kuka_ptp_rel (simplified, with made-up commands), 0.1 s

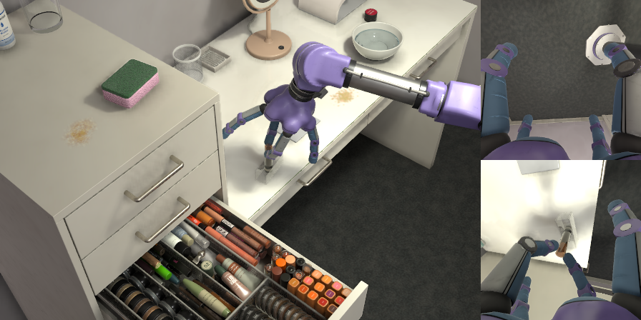R joints 37 33 58 60 -93 -78, 732 -588 38, 38 0 -93, 1 100 0, 20, tips 0 -19 179, 116 0 177, 0 20 179, -115 0 177. L joints -5 133 120 -75 77 -87, 444 406 314, 0 0 -100, 0 -100 0, 195, tips 0 110 179, 110 0 179, 0 -110 179, -110 0 179. Camera 742 462 1099, 4 -69 -73, -100 -2 -4

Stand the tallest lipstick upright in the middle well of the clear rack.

R: GRIP(29.0)
R: SET_thumb({thumb_x 0.0, thumb_y -1.2, thumb_z 0.0})
R: SET_index({index_x 8.5, index_y 0.0, index_z -4.5})
R: SET_ring({ring_x -10.0, ring_y 0.0, ring_z -5.5})
